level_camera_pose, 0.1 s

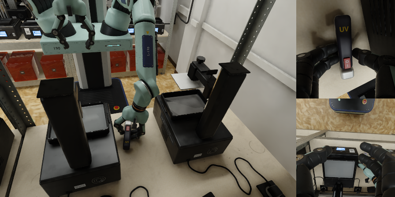R -272 321 690, 0 100 0, 96 0 30, 63, tips 0 -44 176, 15 42 178, -15 42 178. L -42 666 506, -25 97 -1, -97 -25 -2, 30, tips 0 26 174, 15 -27 176, -15 -26 176. Camera 694, 5 66 75, 100 -8 0
R432580423500600500596500530063t500500500i500500500m500500500 L489666377475597499403475498030t500500500i500500500m500500500

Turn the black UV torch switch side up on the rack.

R432580423500600500595500530064i500501500m500501500 L490666377475597499403474498045t500510503i500493502m500494502
